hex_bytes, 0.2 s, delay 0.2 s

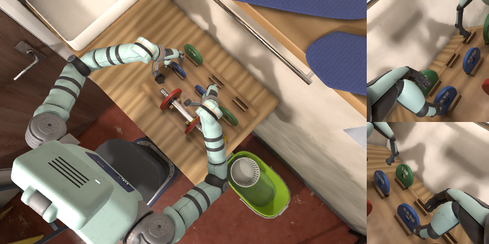R 83 912 248, -19 97 12, 51 0 86, 42, tips 13 12 104, 17 67 106, 3 67 106. L -51 911 384, 5 100 -8, -87 0 -50, 41, tips 13 -13 104, 18 -67 105, 3 -67 105. Base. Camera 1067, -1 99 14, 100 1 0

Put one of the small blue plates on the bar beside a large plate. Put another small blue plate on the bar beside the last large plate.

7E785789E7B48488F07998008008008008008008008008007B37BE89081A8387037B0800800800800800800800800800800800800
